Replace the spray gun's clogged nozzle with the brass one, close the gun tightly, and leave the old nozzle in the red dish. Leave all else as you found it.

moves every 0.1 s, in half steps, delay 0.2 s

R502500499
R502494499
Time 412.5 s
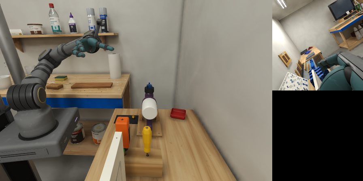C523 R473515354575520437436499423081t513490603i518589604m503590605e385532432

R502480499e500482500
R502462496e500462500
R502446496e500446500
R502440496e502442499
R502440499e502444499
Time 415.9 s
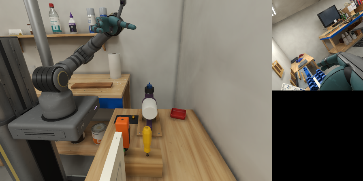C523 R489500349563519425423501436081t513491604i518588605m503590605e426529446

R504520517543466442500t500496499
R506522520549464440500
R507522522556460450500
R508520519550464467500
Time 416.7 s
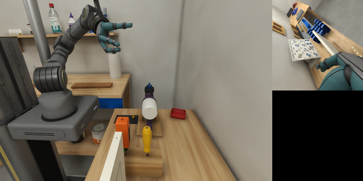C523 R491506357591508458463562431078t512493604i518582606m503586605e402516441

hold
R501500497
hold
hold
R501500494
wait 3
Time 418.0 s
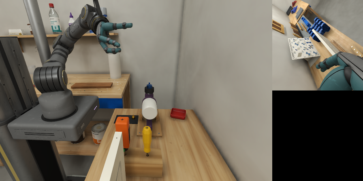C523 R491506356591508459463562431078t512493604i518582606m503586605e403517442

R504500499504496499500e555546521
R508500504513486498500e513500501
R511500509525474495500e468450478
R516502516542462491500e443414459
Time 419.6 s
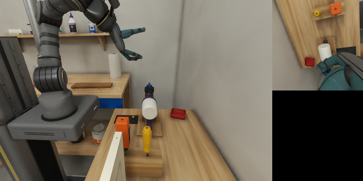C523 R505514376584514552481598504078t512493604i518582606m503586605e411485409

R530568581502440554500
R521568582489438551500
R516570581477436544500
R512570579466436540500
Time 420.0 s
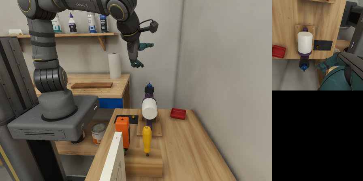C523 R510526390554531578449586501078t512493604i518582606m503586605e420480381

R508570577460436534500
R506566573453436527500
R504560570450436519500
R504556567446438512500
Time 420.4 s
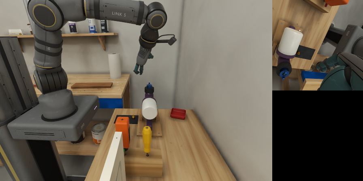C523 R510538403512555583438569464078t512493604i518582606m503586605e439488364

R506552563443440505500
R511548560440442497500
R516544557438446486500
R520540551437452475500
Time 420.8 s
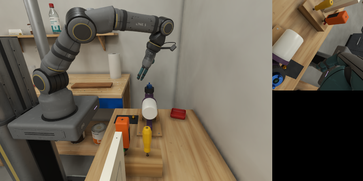C523 R510549414480578560454547424078t512493604i518582606m503586605e456497373

R521536546439458466500
R519528535446468459500
R516522528455476458500
R511514517467484465500e490496528
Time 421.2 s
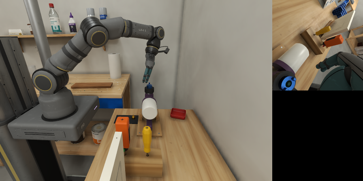C523 R514557421481596522483518403078t512493604i518582606m503586605e462502389

R508508509479488476500
R505504504488494486500
hold
hold
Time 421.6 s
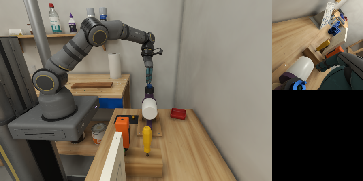C523 R516559424498600502495501400078t512493604i518582606m503586605e460502395

hold
hold
Re494496506
Re488492515
Re481488522
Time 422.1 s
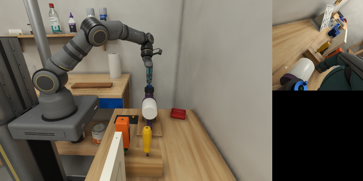C523 R516560424500600500495500400078t512493604i518582606m503586605e460502396

Re481488525
R501498497
Re490494514
hold
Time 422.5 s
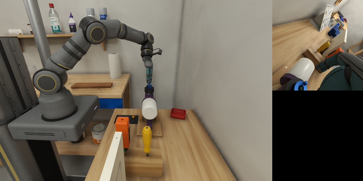C523 R516560424500600500495500400078t512493604i518582606m503586605e457500399

hold
hold
hold
R501530502t500505500i500500499m500496500
R502562506t500511500i500495499m500490500
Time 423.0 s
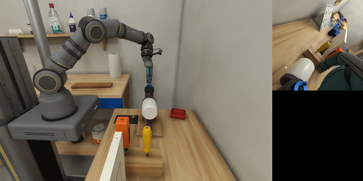C523 R517560424500600500495500400078t512493604i518582606m503586605e456499400

R502580506t500512500i500494499m500489500
R502578503t500510500m500489500
R502558499t500511500i500493499m500488500
R502536499t500511500i500490500m500488500
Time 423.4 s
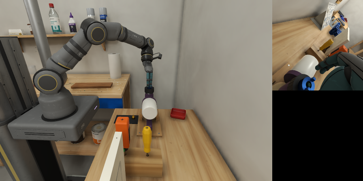C523 R517567425500600500495500400062t513503605i518577606m503577605e458502401

R501516497t500500499i500489500m500495500
Rt501507499i500497500m500498499
Rt502528494i500487498m500491497
R500502500t504545485i499476494m500486496
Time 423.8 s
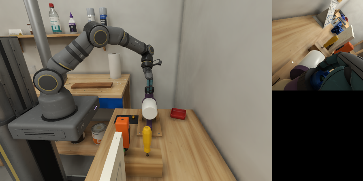C523 R517575425500600500495500400046t512509605i518568606m503568606e459504402

Rt505548480i499472492m501483495
Rt505549478i499469490m501480494
R499502498500494500500t504545481i500471491m501481495
R498502497500486500500t503539486i500475494m501483496
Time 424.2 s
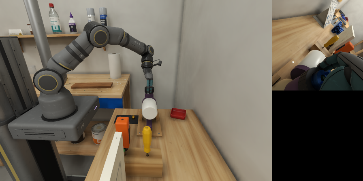C523 R517575425500600500495500400043t513512604i517567605m503567605e460504402

R498502497500468500500t501532491i499481496m501486497
R501502497500450500500t499525494i499486497m501489498
R501502497498426501500t496517497i500491499m501492499
R503500498500400500500t494512498i501493499m501494499e454446461
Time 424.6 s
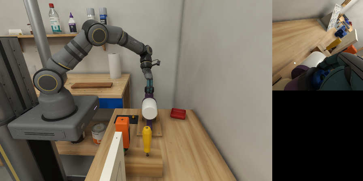C523 R517575425500600500510500400043t517511605i517568605m503566605e457501401

R503500498500378500500t493510499i501495500m501495500
R503500498500362500500
R501500497499354498500t498519497i500491499m501492499
R498502497499350498500t502531493i499485497m501488497
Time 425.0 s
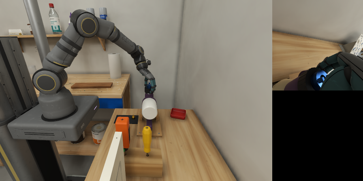C523 R517575425500600501559501420045t512509604i518567605m503567606e451494396

R498502497500356500500t504544485i499476494m501484495
R498502497498370501500t504543485i499477494
R498502497500382500500t503539487i499478495m500485496e494498434
R499506496500388500500t503536489i499480495m500486496
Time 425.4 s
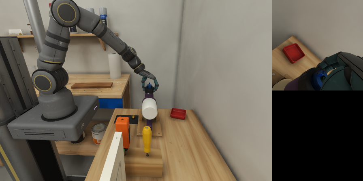C523 R517575425499600500600501492043t511511604i518567605m504566605e439485387

R501506497502392499500t503529493i499483497m500487497
R502502496502392499500t502521496i499487498m501489498
R502500496503384501500t503515498i500492499m501492499
R504500495503374501500t502511499i500495500m501493499
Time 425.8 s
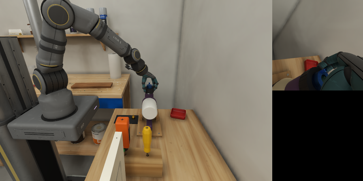C523 R516576425499600498584501554043t511512604i518568605m503568605e441487373

R504500495503364501500t502511499m500494499
R502500496503356501500t501518498i500491500m500492499
R501502497503350501500t500528494i499484498m500489498
R501502497502348503500t501540487i499475494m501484496e590600579
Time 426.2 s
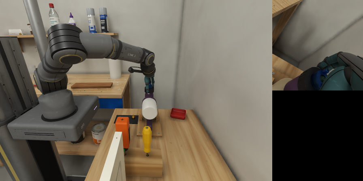C523 R517575425501600498516501599045t514511605i518568605m503567605e459517346

R499502498502366503500t501542484i499473492m501483495
R499502498502394503500t501540485i499474493
R499502498501432502500t501537488i499476495m501484496
R499502498498464501500t500531491i500480496m501486497
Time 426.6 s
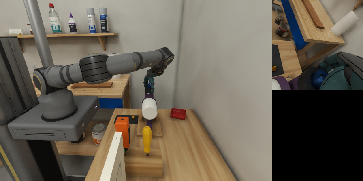C523 R517575425501600500447500585043t513512605i518568605m503567605e470529356

Rt499524495i500486498m501489498
Rt498518497i500490499m501491499
Rt499513498i499493499m500493499
Rt499510499i499495500m500494499
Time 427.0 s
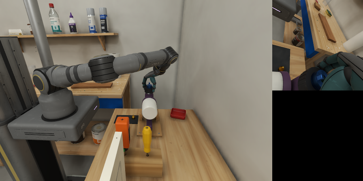C523 R517575425501600500429500571043t512511605i519568605m503567606e473531364

R502502499501500502500t499506499i500497500m500496499
Rt500502500i500499500m500499500
R502502499501506502500t501500500i501500500m500501500
R502500499500518500500t500499500i500501500m500501500
R501500497498538501500t500499500i500502500m500502500e487500463
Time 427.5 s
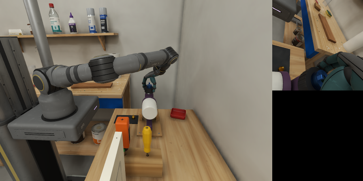C523 R517575425500600500429500571046t511510604i519569605m503568606e473532364

R499500498500566500500t500498500i500502500m500502500
R499500498500594500500t500493500i499507500m500507500
R499498498500616500500t501495500i499506500m500505500
R499498498500630500500t501497500i499503500m500502500
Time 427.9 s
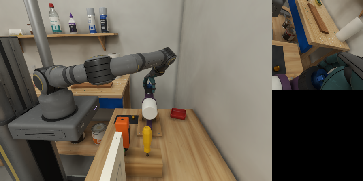C523 R517576425500600500450501587050t511508605i519571605m503571606e471531359

R499498498503638501500t501500500i500498500
R499500498503640501500
R497502499503636501500i500498500
R496504498502630499500t500501500m500500499
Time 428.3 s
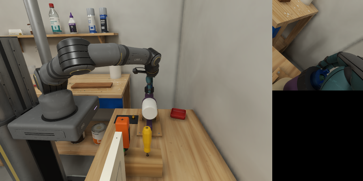C523 R517575425500600499533501594057t512504605i518574606m503574606e456512347

R499502498502620499500
R502496496502612496500e420402675
R503488498502608496500
R504484499502612496500
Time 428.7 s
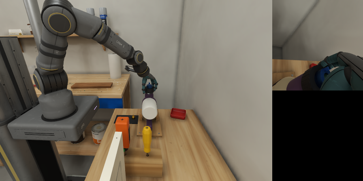C523 R516577425498600498583503556057t512505605i518574606m503574605e445491364

R506486501502618496500
R507490500499628496500
R504496499498634497500
R503498501496640498500
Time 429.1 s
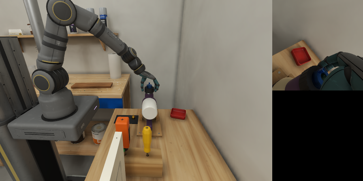C523 R516576425498600501600502493056t512505605i518574606m503574605e437484385

R500500500497642499500
R497500499498642501500
R497502499498638501500e580576550
R497502499498618501500
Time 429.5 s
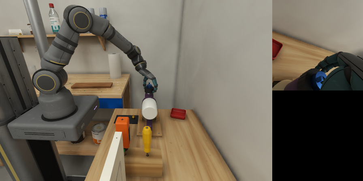C523 R517575425500600501563501422056t512505605i518574606m503574605e446490394

R497502499498590501500
R499500498498554501500
R499500498
hold
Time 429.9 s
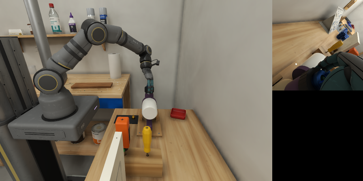C523 R517575425500600500502500400056t512505605i518574606m503574605e458501401

R499500498500502500500
hold
hold
Rt500505500i500496500m500495500
R501498497500498500500
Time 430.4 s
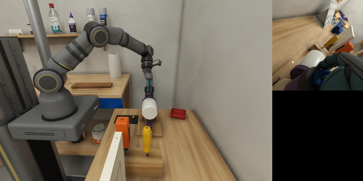C523 R517576425500600500495500400056t512505605i518574606m503574605e459504403

Ri500496500m500495500
R501498497500492500500t500504500i500495500m500495500
R501500497501470502500t500499500m500495500
R501498497501442502500t500501500i500500499m501500500
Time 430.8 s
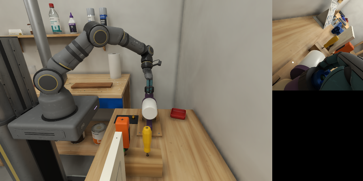C523 R517575425500600500496500400048t512508605i518570606m503569605e459504403

R502498499502406499500t501520497i500489498m500495499
R500498500502378499500t503539489i499478495m500489497
R499498498500360500500t505549480i499468491m500483495
R501498497500352500500t505547480
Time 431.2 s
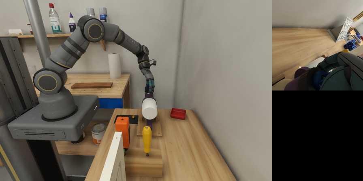C523 R517576425500600500533500406045t513510604i518568605m503567605e455498400

R501498497500350500500i499468490m501482495
R499498496500352500500t504543484i499472492m501485496
R499498496500364500500t503536489i500477495m501487497e456476445
R499500496500378500500t501528493i502482497m502490498
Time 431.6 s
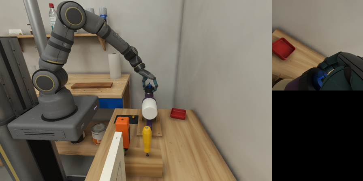C523 R517576425499600500593501464042t513511605i516567605m502566605e442487391

R499502496502390499500t499520496i501487498m502493499
R501504497502394499500t498512498i500491499m501495499
R501502497502394499500t498508499i500493499m500495499e568568339
R503498498503390501500
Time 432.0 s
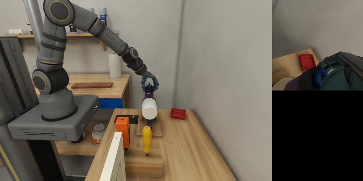C523 R516576425499600498591501542044t513512604i518569605m503568605e439486377

R505496497503382501500t501514498i500488499m501492499
R504494495506372501500t503528494i499481497m501488498
R504496495504362502500t505542485i499472493m501484496
R504498495504354502500t505546482i499470491m500483495
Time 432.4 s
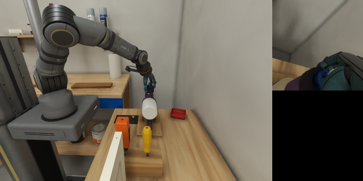C523 R516576425500600498552502585044t511510604i518567605m503567605e449499355

R502498496502350503500t504544483i499471491
R501498497502358503500t503540486i498473493m500485496
R501498497502382503500t502533490i497478495m501488497
R501498497502414503500t501525494i497483497m501490498
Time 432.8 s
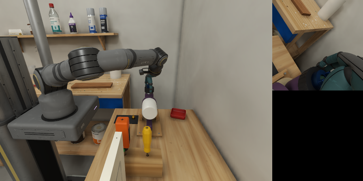C523 R517575425501600499471502596042t513512605i520567605m503566605e465524350

R502498499501450502500t501517497i498488498m501493498
Rt500513498i499490499m500494499
Rt499509499i499492499m500495499
Rt498509499i499492499
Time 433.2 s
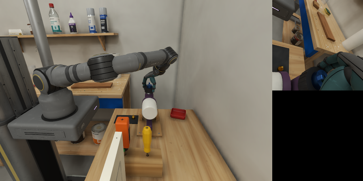C523 R517575425501600500430500571044t514511604i518568605m503567605e473530363

Rt498515498i499489499m501493499
R501498497t499521496i499485498m501492498
R501498497499502503500t499509499i500493499m500496499
Rt500499500i500501500m499500500
R501498497499512503500t500498500m500501500e498508489
R501498497499526503500t500498500i500502500m500502500
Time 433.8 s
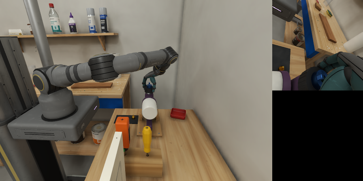C523 R517575425501600500429501570044t514511604i518568605m503567606e473531364

R501500497500554500500t500498500i500502500m500502500
R501500497500580500500t500496500i500504500m500504500
R499500498500606500500t500496500i500504500m500505500
R499498498500624500500t499497500m500503500
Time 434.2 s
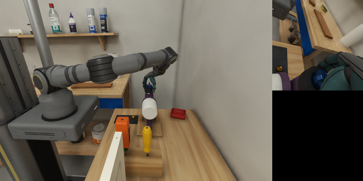C523 R517575425500600500439500579049t514508604i518571605m503570606e472531360

R499498498503636501500t499499500i499500500e418410439
R499500498503640501500
R497500499503640501500
R497504499502638499500
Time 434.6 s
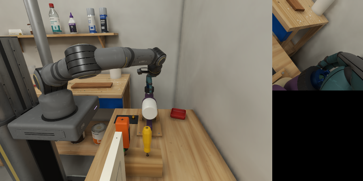C523 R517575425501600498502502600057t513505604i518574605m503574606e461520348

R497504499502630499500
R501498497503620498500
R503488498502612496500e427428660
R504482499502612496500
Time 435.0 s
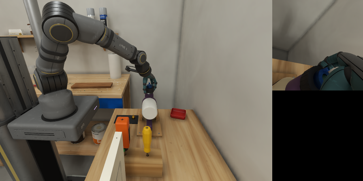C523 R516577425498600498579503561056t513505604i518574605m503574606e443489370

R506484501501616494500
R507490500499626496500
R507494500499634496500
R504496499498638497500
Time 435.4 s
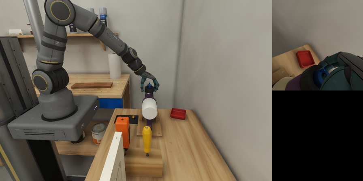C523 R516576425498600500600502508056t513505604i518574605m503574606e437484384

R500498500497640499500
R498500501498642501500
R498502501498642501500
R497502499498626501500e572574546
